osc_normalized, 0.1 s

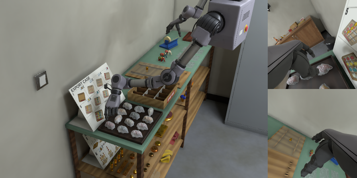R 509 -296 345, 0 0 -100, 100 0 0, 96, tips 15 -12 123, 26 105 124, 5 106 125, -16 106 122, -40 102 103. L 431 603 97, -3 11 -99, 33 -94 -11, 25, tips 15 -19 125, 23 -74 125, 5 -44 74, -11 -40 66, -27 -38 60. Base. Camera -466 1587 1081, 50 -69 -51, -81 -59 0

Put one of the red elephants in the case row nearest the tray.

[0.000, 0.000, 0.000, 0.000, 0.000, 0.000, -1.00, 0.000, 0.000, 0.000, 0.000, 0.000, 0.000, 0.000, 0.000, 0.000, 0.000, 0.000, 0.000, 0.000, 0.000, 0.000, 0.000, 0.000, 0.000, 0.000, 0.000, 0.000, 0.50, 0.000, 0.000, 0.000, 0.000, 0.000, 0.000, 0.000, 0.000, 0.000, 0.000, 0.000, 0.000, 0.000, 0.000, 0.000, -0.005, -0.006, -0.003]
